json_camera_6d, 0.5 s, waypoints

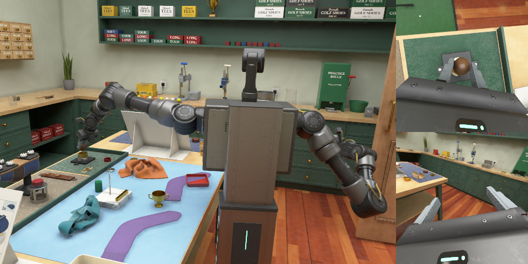R 644 48 1616, -30 -19 94, 89 -41 20, 110. L -661 80 1763, -48 72 51, 57 -19 80, 37. Base. Camera 654, 4 -96 -26
{"right": {"position": [0.644, 0.048, 1.616], "rotation": [-0.347, -0.891, -0.292, 0.889, -0.412, 0.199], "gripper": 0.110}, "left": {"position": [-0.661, 0.080, 1.763], "rotation": [-0.672, -0.671, 0.313, 0.566, -0.193, 0.801], "gripper": 0.037}, "base": [0.000, 0.000, 0.000]}

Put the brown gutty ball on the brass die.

{"right": {"position": [0.645, 0.047, 1.616], "rotation": [-0.347, -0.891, -0.294, 0.889, -0.412, 0.198], "gripper": 0.110}, "left": {"position": [-0.662, 0.105, 1.769], "rotation": [-0.670, -0.674, 0.310, 0.567, -0.196, 0.800], "gripper": 0.026}, "base": [0.000, 0.000, 0.000]}
